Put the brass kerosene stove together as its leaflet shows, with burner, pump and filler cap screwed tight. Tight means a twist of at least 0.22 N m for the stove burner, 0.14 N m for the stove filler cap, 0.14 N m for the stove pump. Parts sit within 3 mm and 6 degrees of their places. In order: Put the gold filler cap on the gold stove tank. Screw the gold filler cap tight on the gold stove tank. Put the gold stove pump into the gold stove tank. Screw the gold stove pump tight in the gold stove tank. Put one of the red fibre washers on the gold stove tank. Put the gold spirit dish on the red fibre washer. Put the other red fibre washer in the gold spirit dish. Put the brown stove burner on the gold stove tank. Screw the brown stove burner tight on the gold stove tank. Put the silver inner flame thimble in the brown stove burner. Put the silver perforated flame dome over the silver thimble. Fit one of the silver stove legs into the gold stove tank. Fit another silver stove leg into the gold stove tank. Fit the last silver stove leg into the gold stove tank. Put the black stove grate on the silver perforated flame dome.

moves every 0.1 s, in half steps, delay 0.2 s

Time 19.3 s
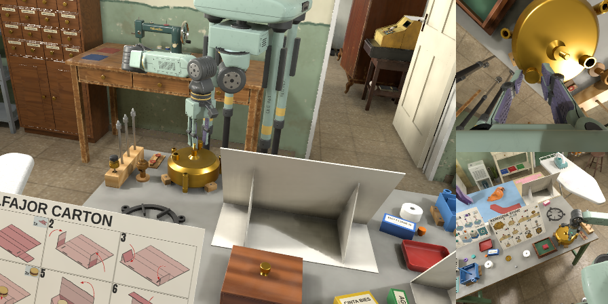C528 R489642538500600500431500427035e426594602

R500500500500386500500
R500498500500384500500e498504500
R500500500500386500500e500500500
R500500500500384500500e500498500
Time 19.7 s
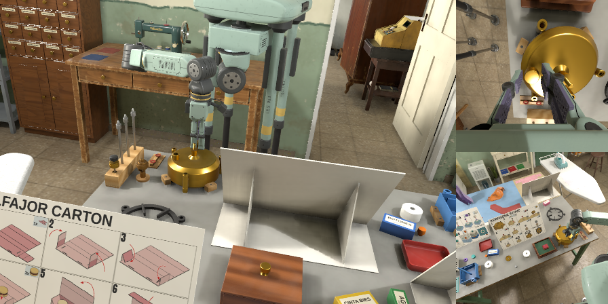C528 R489642538500600500506500400035e425595601

R500500500500386500500e500496502
R500500500500386500500
R500500500500384500500e500496502
R500500500500382500500e502498498
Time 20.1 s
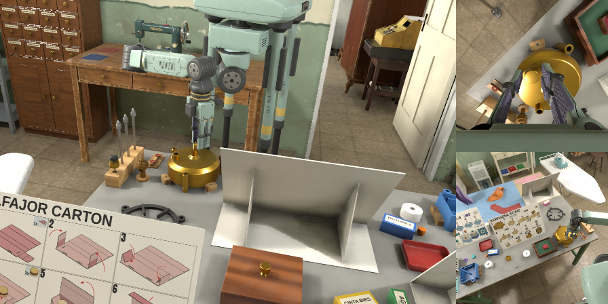C528 R489642538500600500576500436035e425595601

R500498500500384500500
R500500500500384500500
R500500500500392500481
R500500500500432500500
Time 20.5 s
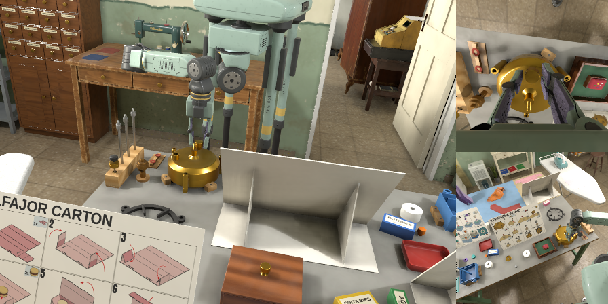C528 R489642538500600500599500512035e425599600

R502500500500482500500e500492502
R500500500500544502500e504440518
R500500500500588500500e508426524
R500500500500612500500
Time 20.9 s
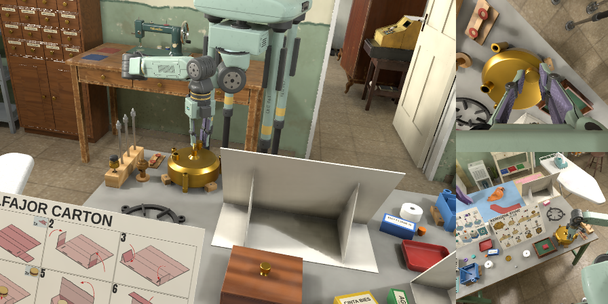C528 R489642538500600500589500546026e425597600

R500500500500616500500
R500500500500618500500
R500500500500618500500e508468510
R500500500500614500500
